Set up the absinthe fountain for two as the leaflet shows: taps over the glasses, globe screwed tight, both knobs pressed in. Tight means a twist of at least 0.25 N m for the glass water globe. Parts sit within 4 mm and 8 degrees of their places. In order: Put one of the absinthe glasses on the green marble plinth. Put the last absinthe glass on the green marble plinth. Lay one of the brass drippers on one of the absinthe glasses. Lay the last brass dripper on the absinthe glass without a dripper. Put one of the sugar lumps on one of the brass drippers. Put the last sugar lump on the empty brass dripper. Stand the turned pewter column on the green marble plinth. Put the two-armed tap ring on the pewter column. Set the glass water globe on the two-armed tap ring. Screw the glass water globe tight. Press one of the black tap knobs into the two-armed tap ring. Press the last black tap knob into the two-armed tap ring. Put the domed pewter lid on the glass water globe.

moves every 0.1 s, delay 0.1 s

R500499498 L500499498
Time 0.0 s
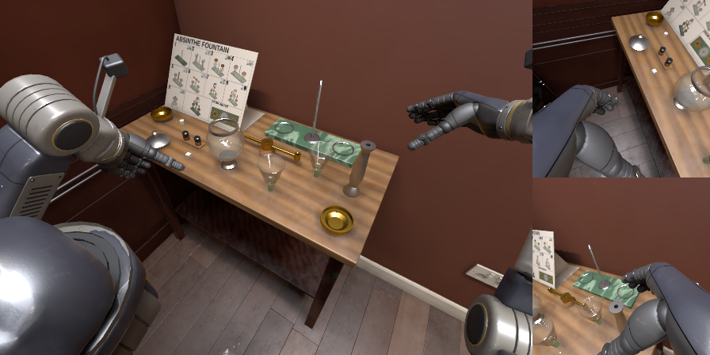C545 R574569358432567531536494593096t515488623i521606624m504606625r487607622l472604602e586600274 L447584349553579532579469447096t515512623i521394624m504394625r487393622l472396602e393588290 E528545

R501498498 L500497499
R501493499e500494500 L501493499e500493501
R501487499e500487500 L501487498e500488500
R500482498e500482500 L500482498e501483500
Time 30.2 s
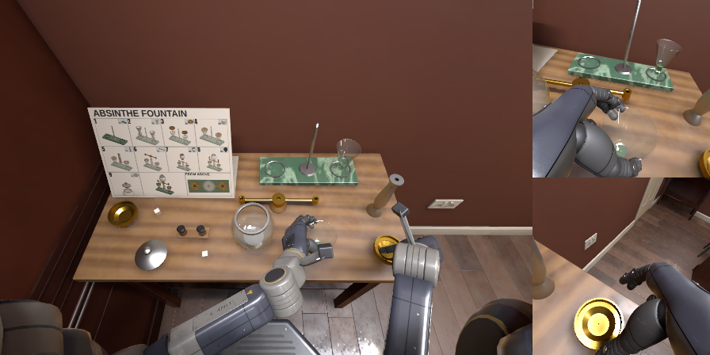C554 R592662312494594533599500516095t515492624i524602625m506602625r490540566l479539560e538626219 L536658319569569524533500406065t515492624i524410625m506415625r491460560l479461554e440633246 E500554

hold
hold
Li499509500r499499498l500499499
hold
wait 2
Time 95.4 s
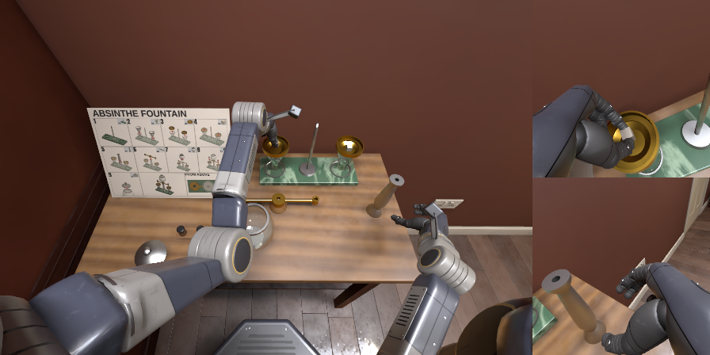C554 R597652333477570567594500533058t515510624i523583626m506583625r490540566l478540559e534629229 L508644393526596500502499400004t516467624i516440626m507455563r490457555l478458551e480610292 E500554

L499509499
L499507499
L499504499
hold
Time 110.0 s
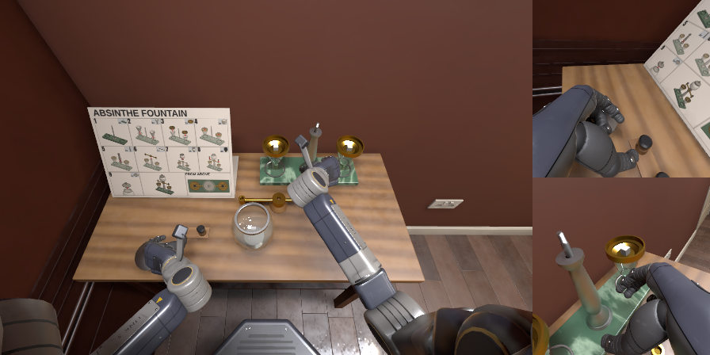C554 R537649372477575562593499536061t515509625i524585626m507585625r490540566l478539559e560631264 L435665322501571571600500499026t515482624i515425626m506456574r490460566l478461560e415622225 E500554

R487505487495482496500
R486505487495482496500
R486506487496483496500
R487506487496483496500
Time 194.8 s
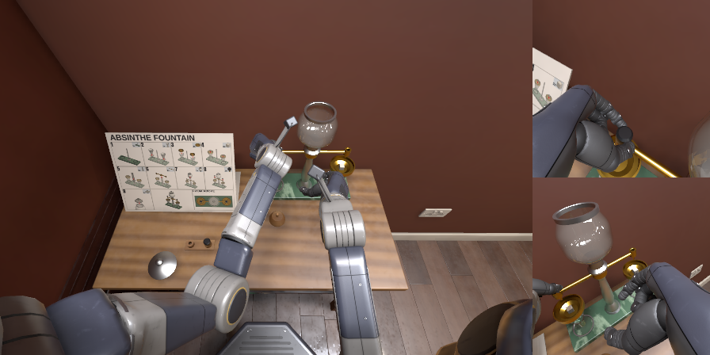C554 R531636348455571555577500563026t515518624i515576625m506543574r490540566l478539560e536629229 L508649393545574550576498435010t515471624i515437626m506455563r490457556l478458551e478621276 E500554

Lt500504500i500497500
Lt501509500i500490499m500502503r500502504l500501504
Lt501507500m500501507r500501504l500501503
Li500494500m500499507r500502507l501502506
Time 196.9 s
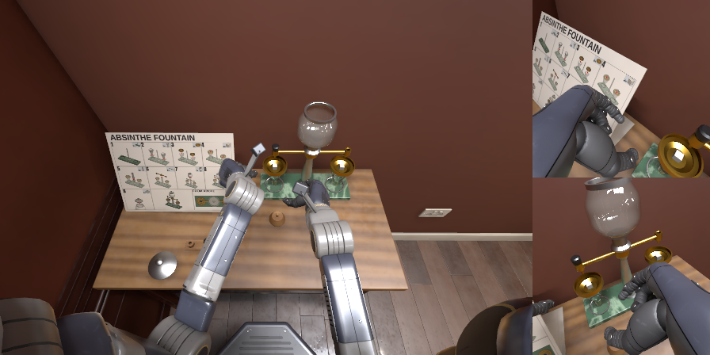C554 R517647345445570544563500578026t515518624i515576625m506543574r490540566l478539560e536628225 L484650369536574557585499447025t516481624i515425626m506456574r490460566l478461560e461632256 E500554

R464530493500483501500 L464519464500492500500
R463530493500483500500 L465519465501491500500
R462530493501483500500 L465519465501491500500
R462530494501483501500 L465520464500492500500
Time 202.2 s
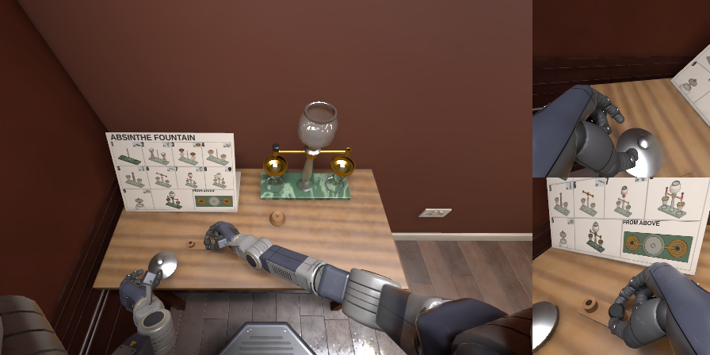C554 R452700333428568488484500599007t514531624i517563625m506543567r490540559l479539554e550628276 L415687305501571570600500499025t516481624i515425626m506456574r490460566l478461560e415612208 E500554

hold
R501500500
Rt506531486m500501499r499501499l500501499
hold
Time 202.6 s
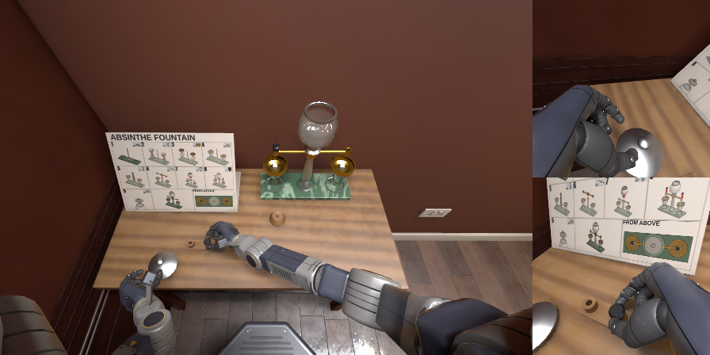C554 R452701334428568488484500599007t514531624i516563625m506543564r490541557l479540552e550628276 L415687305501571570600500499025t516481624i515425626m506456574r490460566l478461560e415612208 E500554

hold
R500493499m500501499r500501499l500501499
R500486499
R502478499
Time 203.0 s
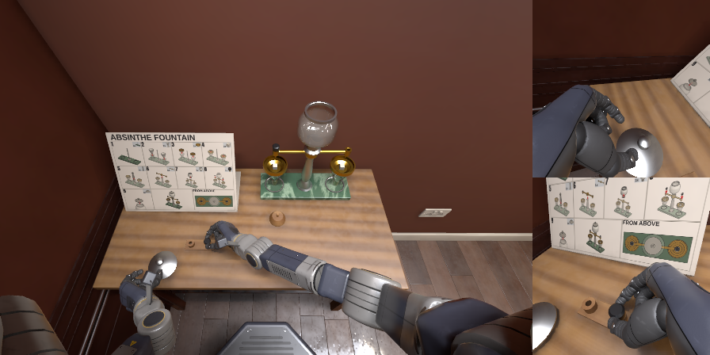C554 R452700334428568488484500599007t516531624i516563625m506545563r490542557l478541551e550628276 L415687305501571570600500499025t516481624i515425626m506456574r490460566l478461560e415613208 E500554

R506472500500502500500
R520472505500507501500
R536477510500512501500
R546480513500516500500
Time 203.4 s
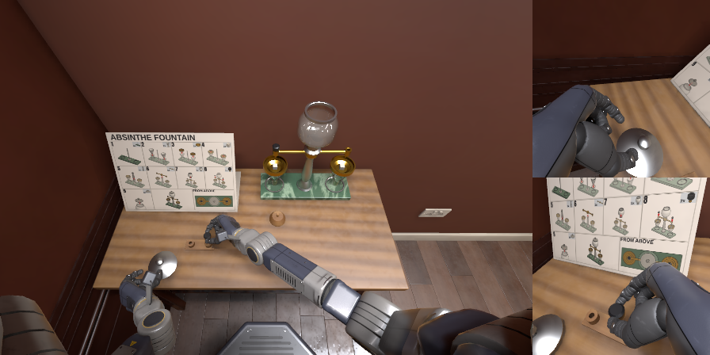C554 R456689335427568492489500599008t516532624i516563625m506545562r490542556l478542551e552632263 L415687305501571570600500499025t516481624i515425626m506456574r490460566l478461560e415612208 E500554

R549482514500517500500
R548483514500517500500
R547483514501517500500
R547483515501517500500
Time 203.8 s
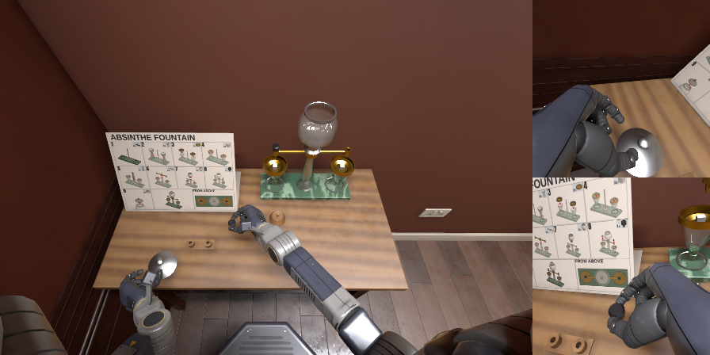C554 R477681342428568510514500599008t516532624i516563625m506545562r490542556l478542551e555634247 L415687305501571570600500499025t516481624i515425626m506456574r490460566l478461560e415613208 E500554

R546483515500516501500
R545482516500516501500
R545481517500515500500
R545481519500514500500
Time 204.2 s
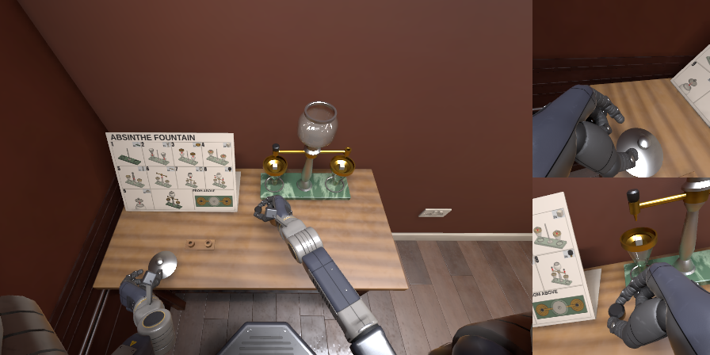C554 R498673350432568528538500592008t516532624i516563625m506545562r490542556l478542551e555633240 L415687305501571570600500499025t516481624i515425626m506456574r490460566l478461560e415613208 E500554

R544481520500514500500
R543480521500513500500
R542480521500513500500
R542479522500512500500
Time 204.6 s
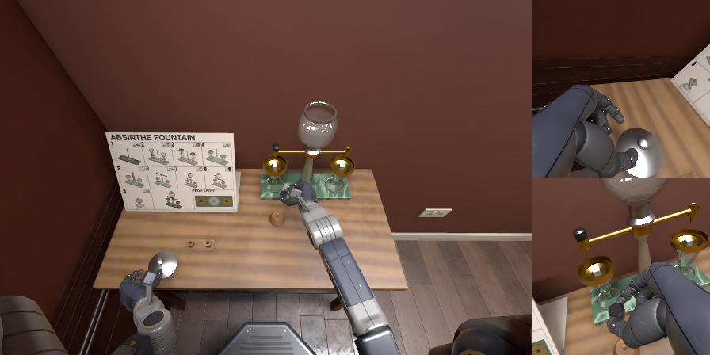C554 R518664359440568542557500582008t516532624i516563625m506545562r490542556l478542551e554633240 L415687305501571570600500499025t516481624i515425626m506456574r490460566l478461560e415613208 E500554

R542479523500511500500
R541479525500511500500
R541479525500511500500
R540478525500510500500
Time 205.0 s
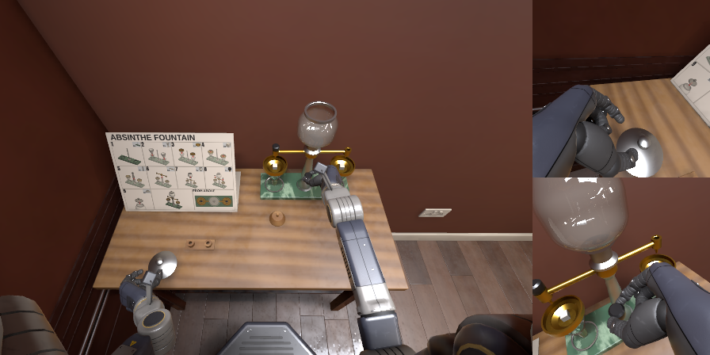C554 R537655370448568552571500571008t516532624i516563625m506545562r490542556l478542551e553634247 L415687305501571570600500499025t516481624i515425626m506456574r490460566l478461560e415613208 E500554

R540478525500510500500
R540478525501510500500
R540479525501510500500
R538482524500509500500e508493530
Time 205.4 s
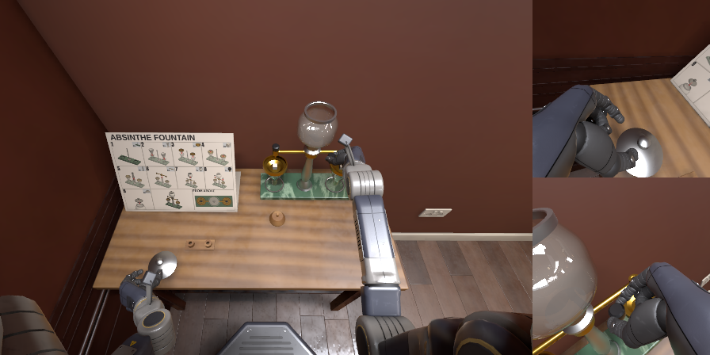C554 R555646382456568559581500559008t516532624i516563625m506545562r490542556l478542551e554633260 L415687305501571570600500499025t516481624i515425626m506456574r490460566l478461560e415613208 E500554

R534487522500508499500t502530487r500501500
R521498513500506499500
R507508503
R501507498
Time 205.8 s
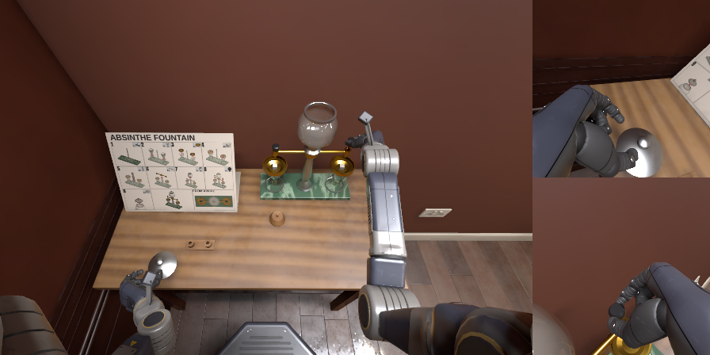C554 R569641391464568564587500549008t516532624i516563625m506545562r490543556l478542551e556630270 L415687304501571570600500499025t516481624i515425626m506456574r490460566l478461560e415613208 E500554

hold
hold
hold
hold
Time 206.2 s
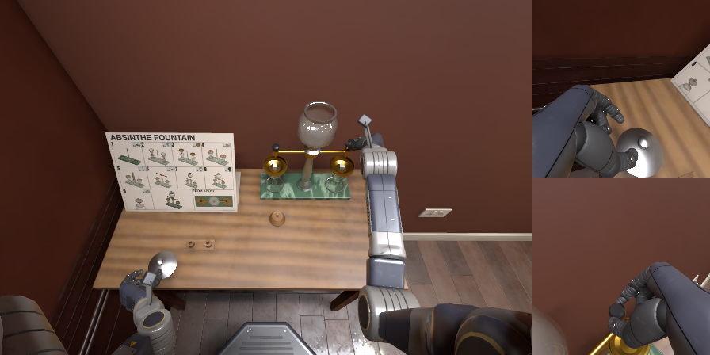C554 R570643391464568564587500549008t516532624i516563625m506545562r490543556l478542551e556630270 L415687305501571570600500499025t516481624i515425626m506456574r490460566l478461560e415612208 E500554

hold
R499499499
R499499499
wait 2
R500500499 L500500499
R500501500
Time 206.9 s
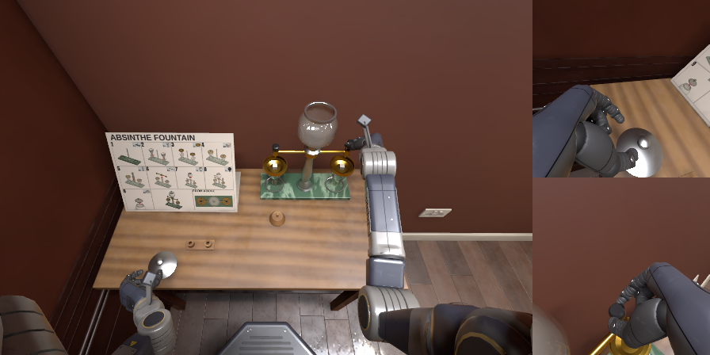C554 R569643391464568564587500549008t516532624i516563625m506545562r490543556l478542551e556630270 L415687305501571570600500499025t516481624i515425626m506456574r490460566l478461560e415613208 E500554

R500503500499500500500
R501503500498500500500
R501504500498500500500
R501505500
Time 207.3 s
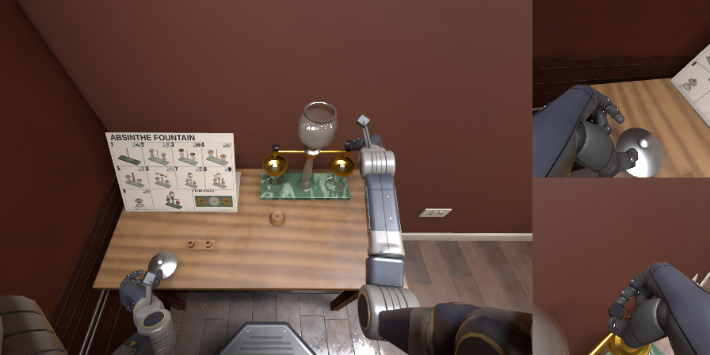C554 R569645392464569563587501549008t516532624i516563625m506545562r490543556l478542551e556630270 L415687305501571570600500499025t516481624i515425626m506456574r490460566l478461560e415613208 E500554

R500505499
R500504499
R500505499
R500505499
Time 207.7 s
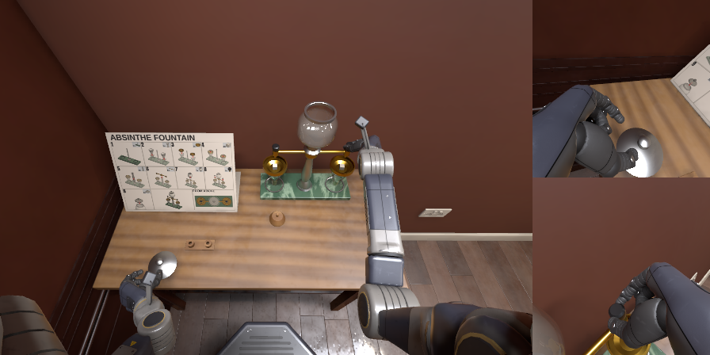C554 R569647392464570562587501549008t516532624i516563625m506545562r490543556l478542551e556630270 L415687305501571570600500499025t516481624i515425626m506456574r490460566l478461560e415613208 E500554

R500505499
R500505499
R500507498
R500507499
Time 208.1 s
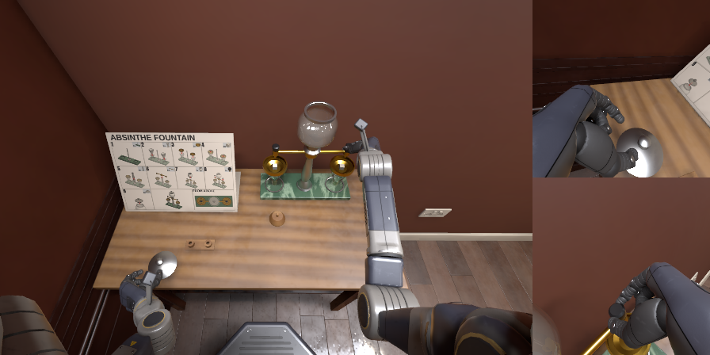C554 R569649392464569563587501549008t516532624i516563625m506545562r490543556l478542551e556630270 L415687305501571570600500499025t516481624i515425626m506456574r490460566l478461560e415613208 E500554

R500507499
hold
hold
R500502499
R500498499
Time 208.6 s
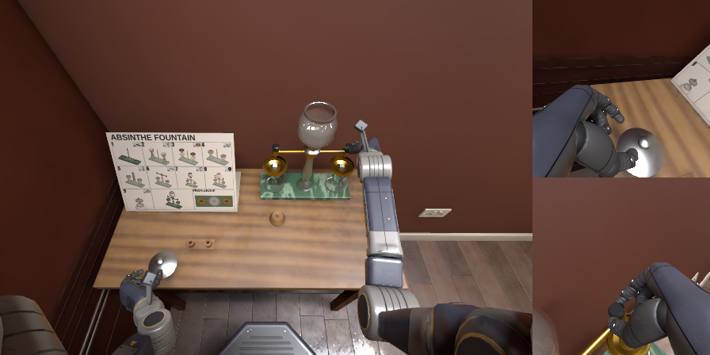C554 R569649392464569563587500549008t516532624i516563625m506545562r490543556l478542551e556630271 L415687305501571570600500499025t516481624i515425626m506456574r490460566l478461560e415613209 E500554

R500498500
R500498499
hold
hold
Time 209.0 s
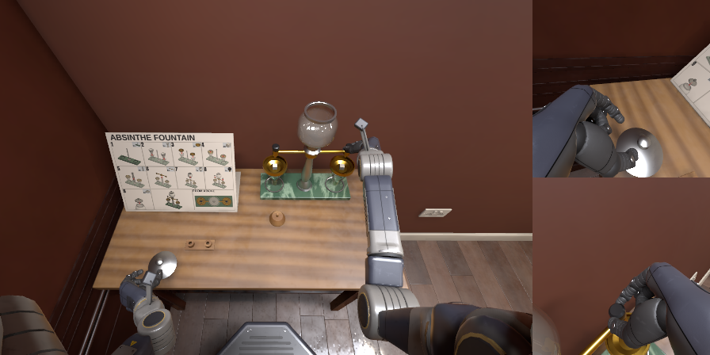C554 R569648392464570562587501549008t515532624i516563625m506545562r490543556l478542551e556630270 L415687305501571570600500499025t516481624i515425626m506456574r490460566l478461560e415613208 E500554

hold
hold
R500498499
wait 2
Rt502516495i502484495
Rt501500500i500499500
Rt500499500i500501500
R500498499t500498500i500502500
Rt500497500i500503500
Rt500491500i500508500m500500502r500499502l500499501
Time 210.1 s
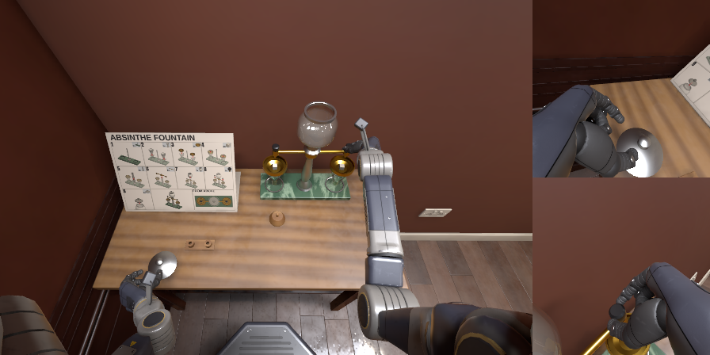C554 R569648392464570562587501549011t515529624i515566626m506545562r490543556l478542551e556630270 L415687304501571570600500499025t516481624i515425626m506456574r490460566l478461560e415612208 E500554

Rt500490500i500509500m500499506r500497503l501497503
Rt500493500i500506500r500498506l500499504
Rm500500506r500499504l500499503
Rm500500506r500500503l501499506
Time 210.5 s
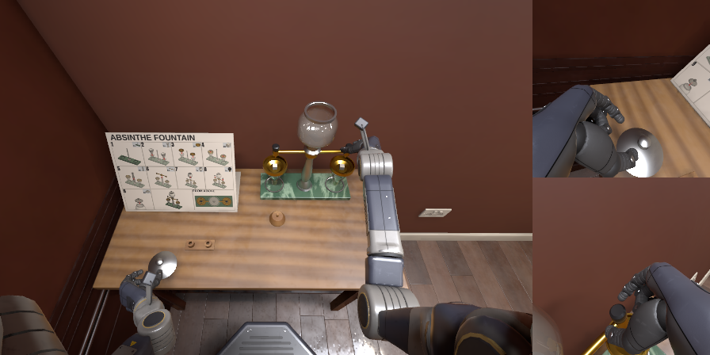C554 R569648392464570562587501549024t515520624i515574626m506544567r490540559l478540553e556630270 L415687305501571570600500499025t516481624i515425626m506456574r490460566l478461560e415613208 E500554

Rr500500502
Rm500499503r500500502
Rr500500502
Rm500500501r500500502
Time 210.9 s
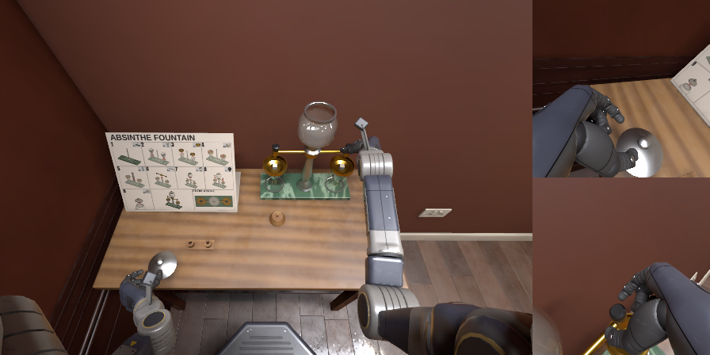C554 R569648392464570562587501549025t515519624i515574626m506543574r490540564l479539559e556630270 L415687305501571570600500499025t516481624i515425626m506456574r490460566l478461560e415613208 E500554

Rr500500502
hold
hold
R500500499
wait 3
R503494494 L501504503e509505500
R506489487t500496500i499504500 L501509508e517511502
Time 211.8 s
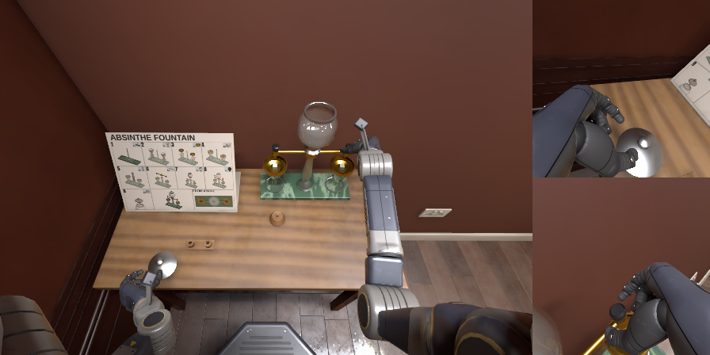C554 R569648392464570562587501549025t515519624i515575626m506544574r490540566l479539559e556630270 L415687305501571570600500499025t516481624i515425626m506456574r490460566l478461560e415613208 E500554

R507486477t500487500i499513500 L500514514e516515509
R503486468t500480500i499520500 L501517517
R491496461t500478500i500522499 L501516516
R479508457500501500500 L500513513
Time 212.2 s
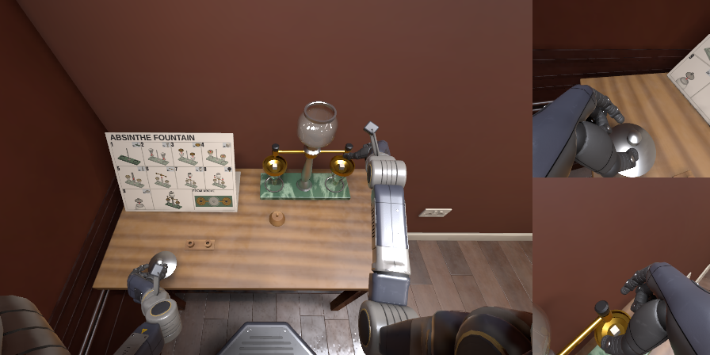C554 R571642380465570562587501549049t515504624i514591626m506544574r490540566l479539559e555632263 L416694312501571570600500499025t516481624i515425626m506456574r490460566l478461560e421618211 E500554

R473514455 L500509508
R472515455 L500505504t500497501i500505500
R473515455500500499500 L501502502t499489501i500513500
R474515457 Lt499489500i500513500
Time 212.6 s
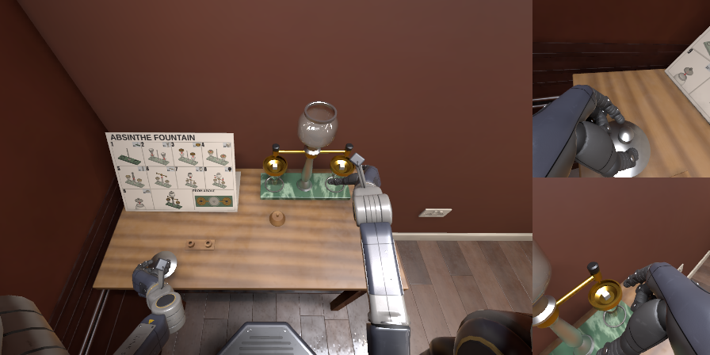C554 R559649361466570563588501548065t515493624i515601625m506544574r490540566l479539559e552633242 L416697315501571570600500499022t516479624i515428626m506456574r490460566l478461560e424622216 E500554

R480512466 L500500499t500488500i501512500
R486508476 Lt500499499i500503499
R492504487 Lt501489497i502512496m500500499r500500499l501499499
Lt502479492i504521491m500500497r500500497l501500497
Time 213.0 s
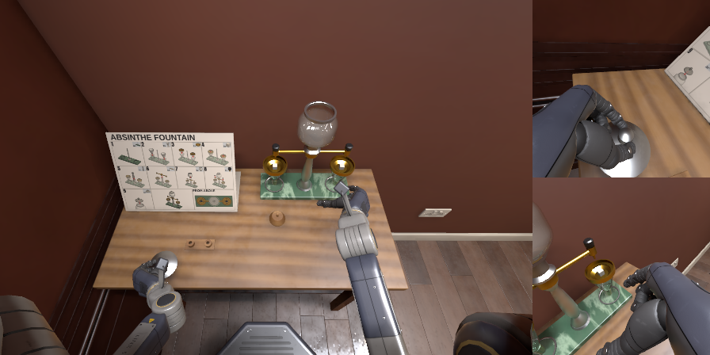C554 R551653348466570563588500548065t515493624i515601625m506544574r490540566l479539559e552631227 L416697316501571570600500499010t515472625i515438626m506456574r490460566l478461560e424622217 E500554

Lt503472489i505526488l501500497
Lm500500497r500500497l501500497
Lt502476492i503524490m500500497r500500497l501500497
R501500499500501500500 Lt502485496i503516495m500500497
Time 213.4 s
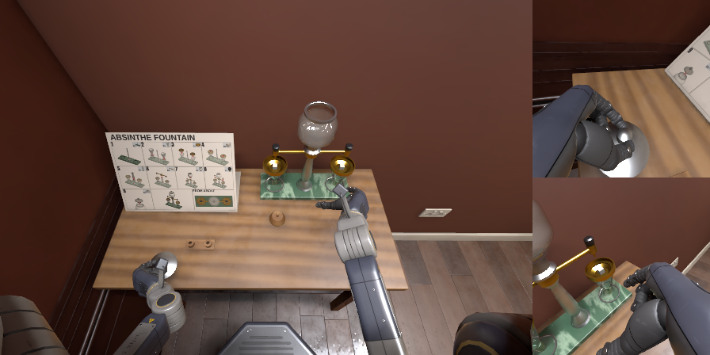C554 R551653348466570562588500548065t515493624i515601625m506544574r490540566l479539559e552630225 L416698315501571570600500499007t515469624i516439625m507456570r490460563l479461556e424622216 E500554

Lt502488497i501512496m500500497r500500497l500500498
R500499499 Lt502487496i499514495m500500497l500500498
Lt502488497i500513496m500500497r500499497l500500498
Lm500500497l500499498
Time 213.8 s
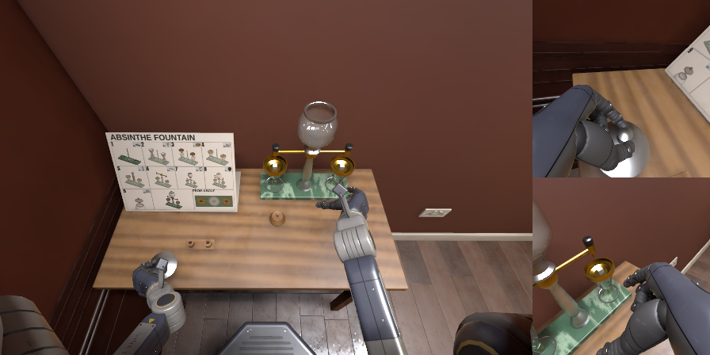C554 R551653348467570563588500547065t515493624i515601625m506544574r490540566l479539559e552630225 L416698316501571570600500499007t515470624i516439626m507456566r490460559l479461553e424622216 E500554

Lm500500497r500499498
hold
hold
Lm500499499r500499499l500499499
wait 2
L500500500r499499499l500499500
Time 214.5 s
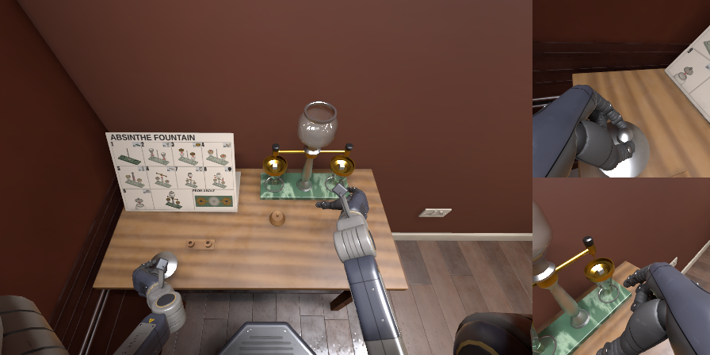C554 R551653348467570563588500547065t515493624i515601625m506544574r490540566l479539559e552630225 L416698316501571570600500499008t515470624i515439626m507455563r490458557l478459551e424622216 E500554

hold
L500500499
hold
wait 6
L500491499
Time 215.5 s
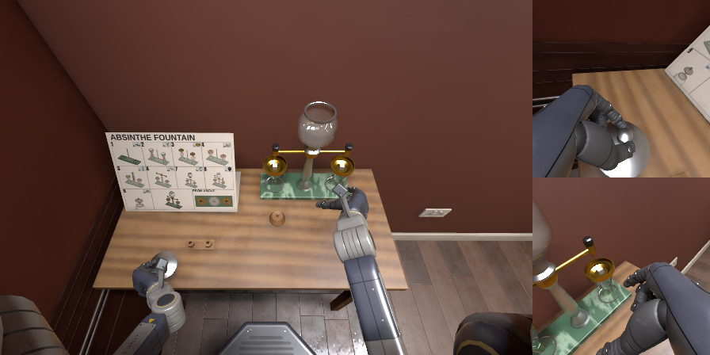C554 R551653348467570563588500547065t515493624i515601625m506544574r490540566l479539559e552630225 L416698316501571570600500499008t515470624i515439626m507455562r489457556l478458551e424622216 E500554

L502481500
L511471507500504500500
L521464513500507500500e492495497
L529462518501510500500t502484495i503515494
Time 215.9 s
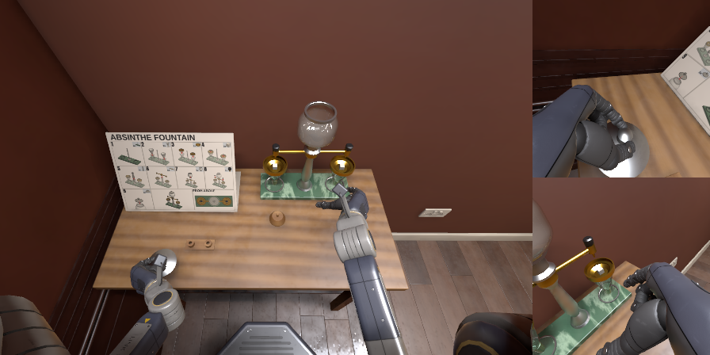C554 R551653348467570563588500547065t515493624i515601625m506544574r490540566l479539559e552630225 L418690317503571570600500496008t515470624i515439626m507455562r489457556l478458551e423620214 E500554

L534463521501511500500t502481494i503518493
L535464522500512500500t503479493i504520492
L534464522500512500500t503476491i504522491
L534464522501512500500t503473490i504525489e500507514
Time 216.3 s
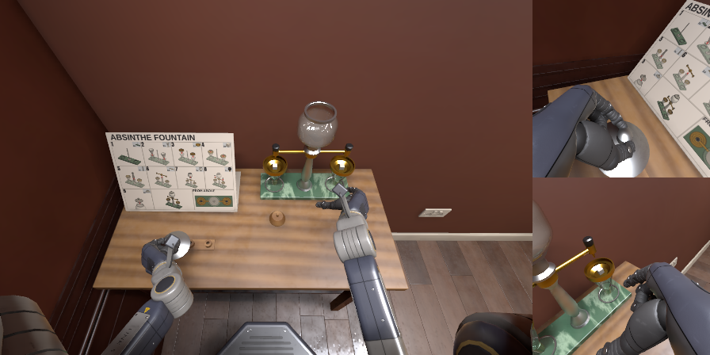C554 R551653348467570563588500547065t515493624i515601625m506544574r490540566l479539559e552630225 L432674326514571569598500480008t515470624i516439625m507455562r489457556l478458551e421621216 E500554

L534464522501512500500t504473489i503527488
L535464521500512500500
L535464521500512500500
L534464521501512500500
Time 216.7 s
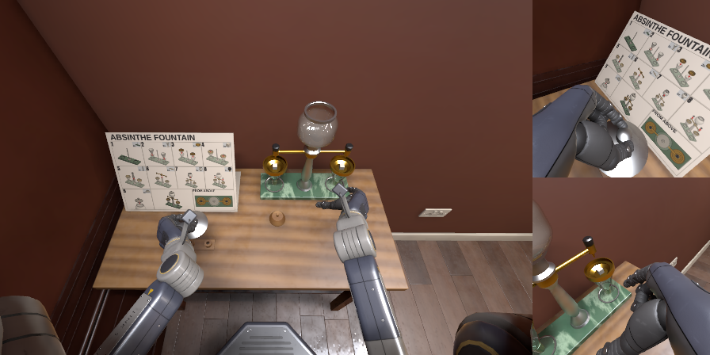C554 R551653348467570563588500547065t515493624i515601625m506544574r490540566l479539559e552630225 L448658335526571565593500463007t514469624i515439625m507455562r489457556l478458551e424625223 E500554

L534464522501512500500
L534464522500511500500
L535463522500511500500
L535464521501512500500
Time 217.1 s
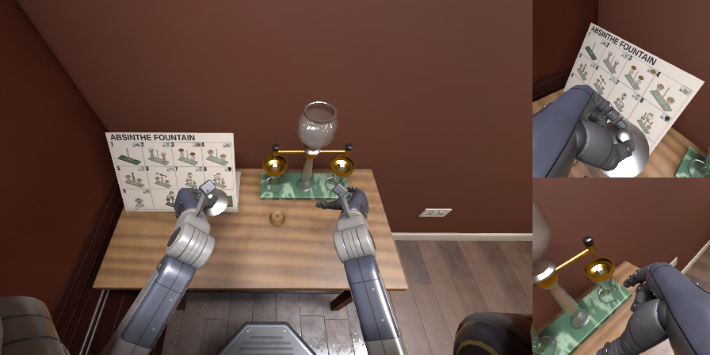C554 R551653348467570563588500547065t515493624i515601625m506544574r490540566l479539559e552630225 L464642345538571559585500447007t515469624i515439625m507455562r489457556l478458551e434631234 E500554

L534464521501512500500
L534464521500512500500
L534464522500512500500
L534464522501512500500
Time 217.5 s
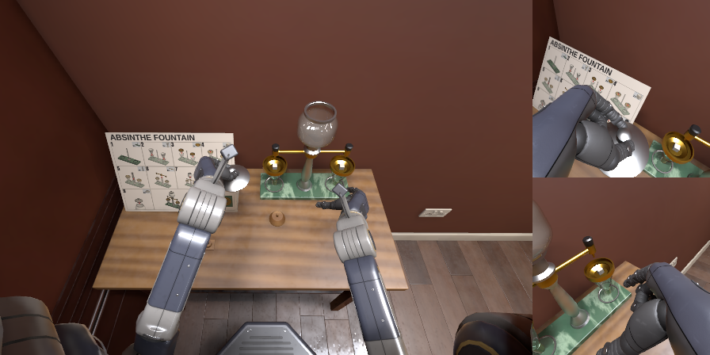C554 R551653348467570563588500547065t515493624i515601625m506544574r490540566l479539559e552630225 L480627355548571551574500432007t515469624i515439625m507455562r489457556l478458551e450634249 E500554

L534463522501512500500
L534464522500512500500e539483539
L535465522500512500500
L536468523500512500500
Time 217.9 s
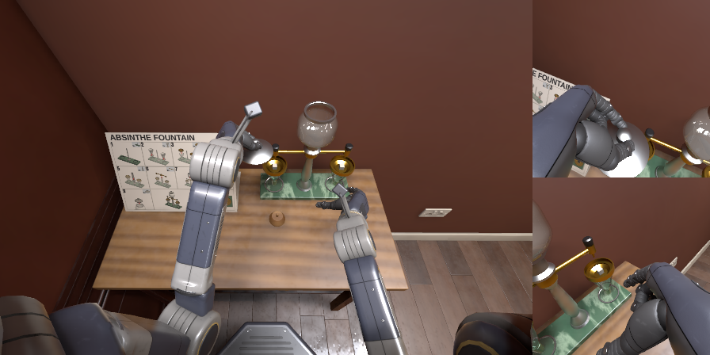C554 R551653347467570563588500547065t515493624i515601625m506544574r490540566l479539559e552630225 L495611365556571542560500420007t515469624i515439625m507455562r489457556l478458551e468629266 E500554

L537471526501512500500
L538476529501512500500
L539481530501512500500
L540486531500512500500
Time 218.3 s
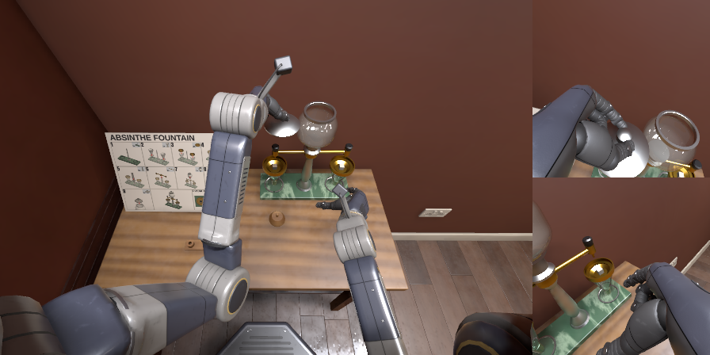C554 R551654347467570563588500547065t515493624i515601625m506544574r490540566l479539559e552630225 L513599376563572530543500410007t515469624i515439625m507455562r489457556l478458551e479618282 E500554

L541490531500511499500
L541497526501504499500
L537505519501498499500
L523511509501497499500
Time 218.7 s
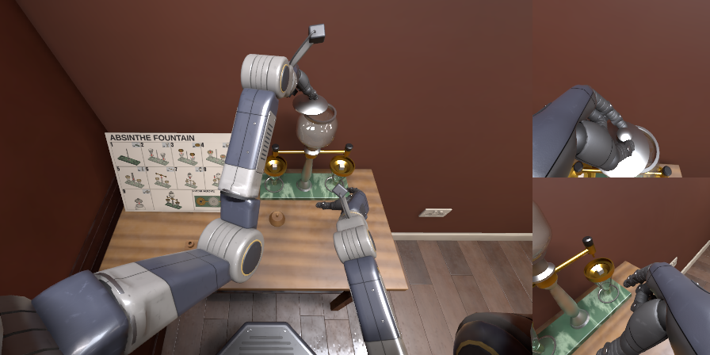C554 R551654347467570563588500547065t515493624i515601625m506544574r490540566l479539559e552630224 L532595389567572521530500405007t515469624i515439625m507455562r489457556l478458551e486605293 E500554

L508513501501498500500
L499509498
L497503499
hold
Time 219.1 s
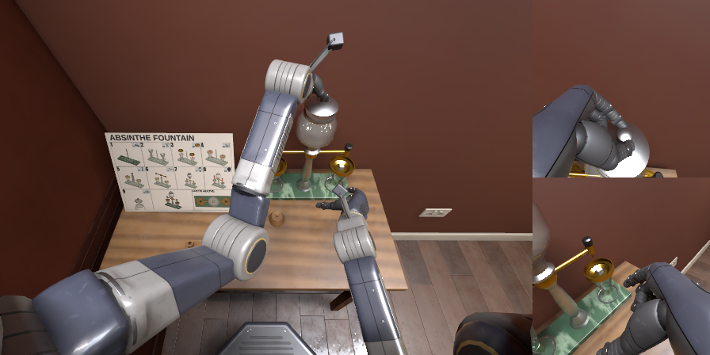C554 R550654347466570563588500547065t515493624i515601625m506544574r490540566l479539559e551630224 L538599392566572523532501405007t515469624i515439625m507455562r489457556l478458551e487604293 E500554

hold
hold
hold
hold
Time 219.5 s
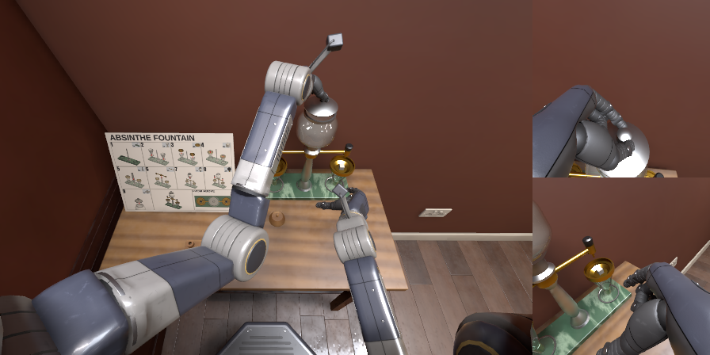C554 R551654347466570563588500547065t515493624i515601625m506544574r490540566l479539559e552630224 L538599392566571523533501405007t515469624i515439625m507455562r489457556l478458551e487605292 E500554

L498499497
hold
hold
hold
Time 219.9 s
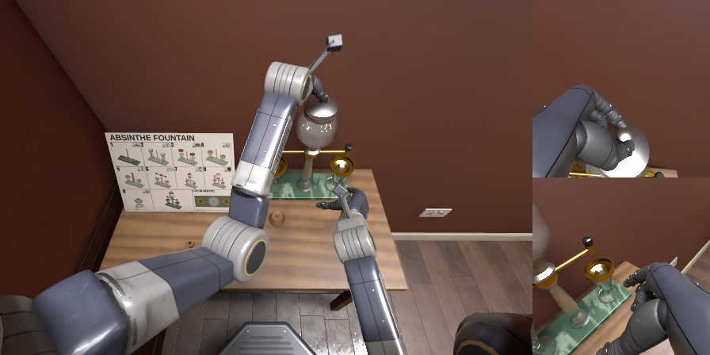C554 R551654347466570563588500547065t515493624i515601625m506544574r490540566l479539559e552630225 L538599392566571523533500405007t515469624i515439625m507455562r489457556l478458551e487605292 E500554

L497500499499500496500
L496502499499500494500
L496505499500500495500
L497507498
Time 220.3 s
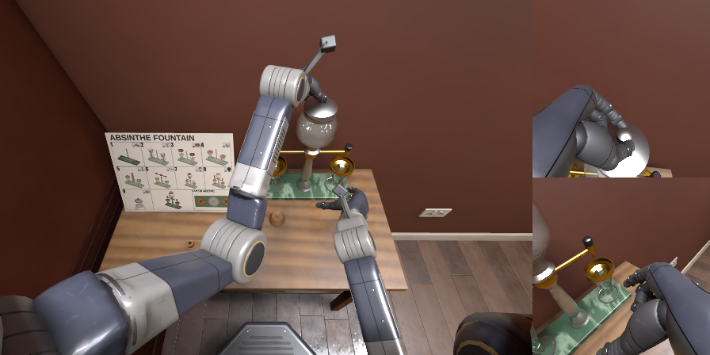C554 R551654347466570563588500547065t515493624i515601625m506544574r490540566l479539559e552630224 L537600392570568523533498405007t515469624i515439625m507455562r489457556l478458551e486606292 E500554

L498507498500500499500
L499504499
L499503499
hold
